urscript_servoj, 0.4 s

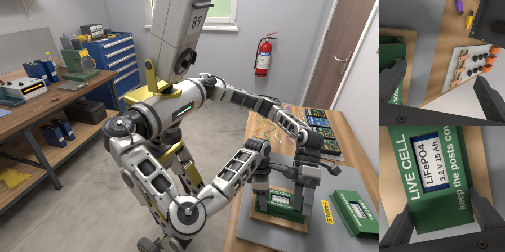R joints 71 11 -78 99 -123 97 -118, 433 26 48, 27 2 -96, 33 -94 7, 68. L joints 68 31 -66 87 -92 56 66, 542 6 110, 25 -70 -67, 22 -64 74, 93. Torso joints 323. Base. Camera 508 -459 646, -52 64 -56, 79 62 -2
servoj([1.2320, 0.1928, -1.3640, 1.7218, -2.1510, 1.6941, -2.0674]) # right
rq_move(96) # right
servoj([1.1867, 0.5387, -1.1599, 1.5258, -1.6060, 0.9742, 1.1536]) # left
rq_move(40) # left
set_torso([0.323])
set_base([0.000, 0.000, 0.0000])

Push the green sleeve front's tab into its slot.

servoj([1.2358, 0.1850, -1.3654, 1.7138, -2.1495, 1.7043, -2.0605]) # right
rq_move(69) # right
servoj([1.1638, 0.5284, -1.1661, 1.5086, -1.6098, 0.9505, 1.1356]) # left
rq_move(33) # left
set_torso([0.322])
set_base([0.000, 0.000, 0.0001])
